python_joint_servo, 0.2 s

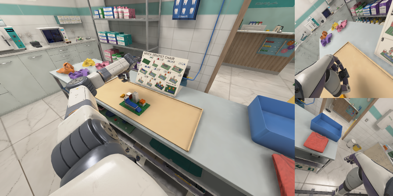R joints -50 79 98 115 94 -100 15, 350 -486 308, 0 0 -100, 100 0 0, 96, tips 15 -12 123, 21 106 124, 4 106 125, -13 107 122, -28 104 102. L joints 23 82 -13 77 42 -94 85, 419 753 103, 4 2 -100, 17 -99 -1, 16, tips 17 -25 107, 18 -67 108, 6 -45 62, -10 -43 56, -22 -42 51. Torso joints 655. Base. Head 52 39. Camera 103 67 517, 48 61 -63, 78 -62 0
right.servo_j([-0.875, 1.386, 1.717, 2.011, 1.647, -1.750, 0.261])
right.gripper.move(0.096)
right.move_thumb(0.015, -0.012, 0.123)
right.move_index(0.021, 0.106, 0.124)
right.move_middle(0.004, 0.106, 0.125)
right.move_ring(-0.013, 0.107, 0.122)
right.move_little(-0.028, 0.104, 0.102)
left.servo_j([0.398, 1.427, -0.219, 1.338, 0.740, -1.636, 1.484])
left.gripper.move(0.016)
left.move_thumb(0.017, -0.025, 0.107)
left.move_index(0.018, -0.067, 0.108)
left.move_middle(0.006, -0.045, 0.062)
left.move_ring(-0.010, -0.043, 0.056)
left.move_little(-0.022, -0.042, 0.051)
torso.move(0.655)
base.move(0.000, 0.000, 0.000)
head.move(0.901, 0.682)

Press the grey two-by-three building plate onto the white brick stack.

right.servo_j([-0.875, 1.384, 1.717, 2.010, 1.648, -1.750, 0.259])
left.servo_j([0.189, 1.600, -0.188, 1.572, 0.958, -1.652, 1.764])
left.gripper.move(0.000)
left.move_thumb(0.018, -0.039, 0.101)
left.move_index(0.020, -0.053, 0.102)
left.move_ring(-0.011, -0.042, 0.057)
